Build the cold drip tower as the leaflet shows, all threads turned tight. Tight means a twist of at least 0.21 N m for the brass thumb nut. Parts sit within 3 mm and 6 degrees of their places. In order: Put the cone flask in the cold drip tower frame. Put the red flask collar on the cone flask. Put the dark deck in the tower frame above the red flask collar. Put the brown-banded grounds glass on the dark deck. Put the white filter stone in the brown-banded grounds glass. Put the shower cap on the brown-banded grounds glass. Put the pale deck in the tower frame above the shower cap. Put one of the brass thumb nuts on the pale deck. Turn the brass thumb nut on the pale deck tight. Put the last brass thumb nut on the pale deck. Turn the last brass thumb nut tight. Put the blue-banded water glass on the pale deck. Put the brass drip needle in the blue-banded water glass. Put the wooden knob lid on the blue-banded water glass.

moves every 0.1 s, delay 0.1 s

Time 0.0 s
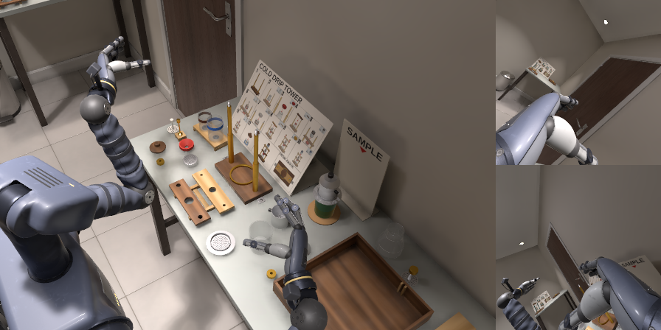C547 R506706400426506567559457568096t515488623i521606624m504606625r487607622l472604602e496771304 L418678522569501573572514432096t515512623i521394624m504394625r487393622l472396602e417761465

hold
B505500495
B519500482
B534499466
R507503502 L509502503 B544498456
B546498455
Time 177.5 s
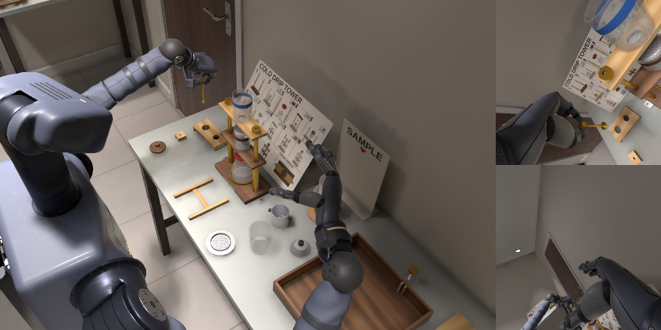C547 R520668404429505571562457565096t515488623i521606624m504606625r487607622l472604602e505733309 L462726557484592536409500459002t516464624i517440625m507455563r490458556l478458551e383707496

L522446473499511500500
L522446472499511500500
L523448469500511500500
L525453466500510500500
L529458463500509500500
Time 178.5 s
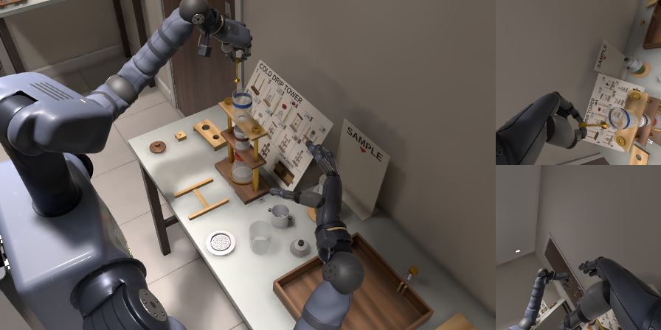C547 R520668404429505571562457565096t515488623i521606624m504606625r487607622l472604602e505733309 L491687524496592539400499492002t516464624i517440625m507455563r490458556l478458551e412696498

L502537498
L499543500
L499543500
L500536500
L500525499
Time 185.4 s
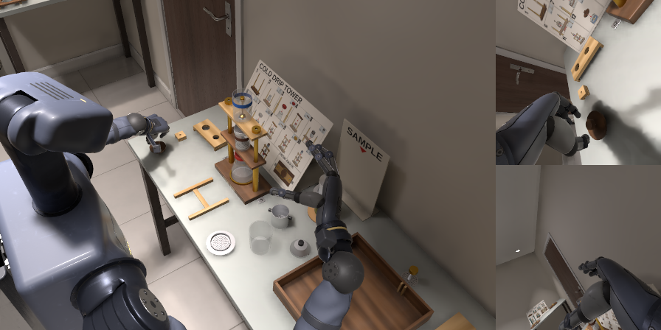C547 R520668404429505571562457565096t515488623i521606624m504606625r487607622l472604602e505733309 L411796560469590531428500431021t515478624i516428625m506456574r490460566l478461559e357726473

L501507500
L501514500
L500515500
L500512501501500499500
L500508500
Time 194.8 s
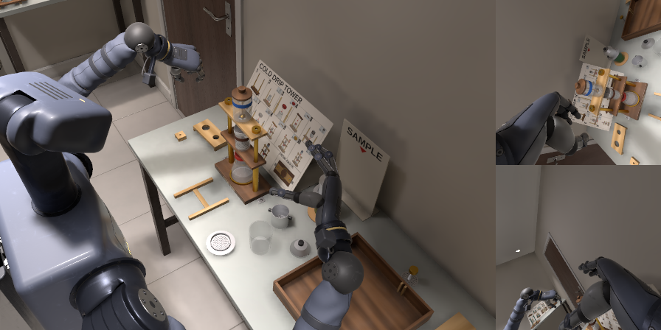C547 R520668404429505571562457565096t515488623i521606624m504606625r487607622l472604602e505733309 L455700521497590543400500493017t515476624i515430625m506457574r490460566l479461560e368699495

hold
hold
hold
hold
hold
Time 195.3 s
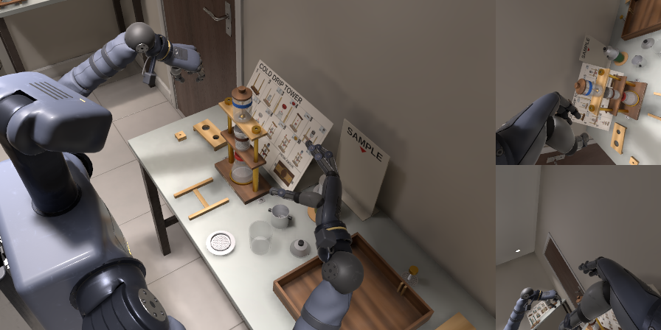C547 R520668404429505571562457565096t515488623i521606624m504606625r487607622l472604602e505733309 L455700521497590543400500493017t515476624i515430625m506457574r490460566l479461560e368699495

hold
hold
hold
hold
hold
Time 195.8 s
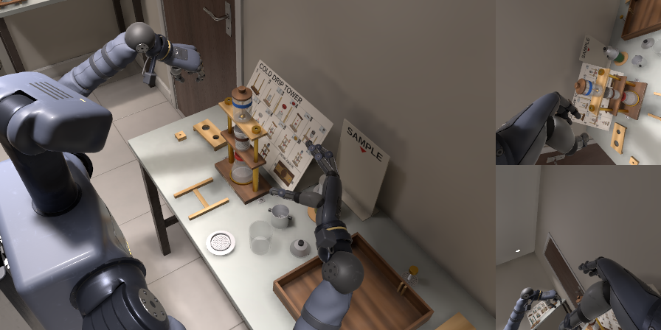C547 R520668404429505571562457565096t515488623i521606624m504606625r487607622l472604602e505733309 L455700521497590543400500493017t515476624i515430625m506457574r490460566l479461560e368699495

done
